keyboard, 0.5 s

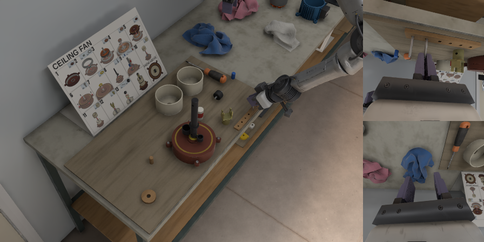R 187 857 1273, 0 100 0, -42 0 -91, 45. L 264 1038 943, -50 77 40, -62 0 -78, 4. Base. Camera 1105, 0 78 63, 100 0 0

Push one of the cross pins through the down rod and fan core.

L> a8 r30 s4 k7 e4 j2 x4
